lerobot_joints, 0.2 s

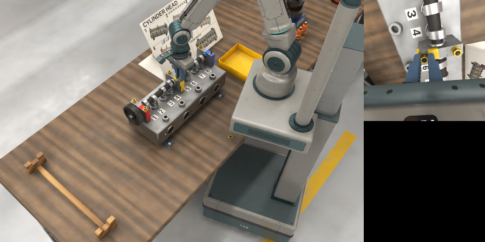R joints 10 19 31 129 -17 36 -29, 414 112 204, 0 -1 -100, 89 -46 0, 12. Torso joints 594. Base. Camera 25 1101 1312, 22 -57 -80, -93 -36 0
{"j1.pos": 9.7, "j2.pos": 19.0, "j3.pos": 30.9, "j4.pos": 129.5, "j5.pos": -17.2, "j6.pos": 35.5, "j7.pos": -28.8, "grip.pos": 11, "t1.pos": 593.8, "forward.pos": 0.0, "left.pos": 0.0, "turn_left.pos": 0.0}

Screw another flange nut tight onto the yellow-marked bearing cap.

{"j1.pos": 3.7, "j2.pos": 17.9, "j3.pos": 24.0, "j4.pos": 129.6, "j5.pos": -12.9, "j6.pos": 35.0, "j7.pos": -4.5, "grip.pos": 6, "t1.pos": 593.8, "forward.pos": 0.0, "left.pos": 0.0, "turn_left.pos": 0.0}
